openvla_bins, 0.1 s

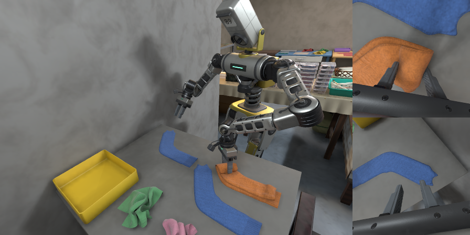R 11 -15 1110, -41 90 12, -53 -35 77, 36. L 248 241 837, 11 93 34, -12 -33 94, 53. Base. Camera 637, -8 -89 -45

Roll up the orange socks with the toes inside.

128 128 128 128 128 128 84 128 128 128 128 128 128 116 128 128 128
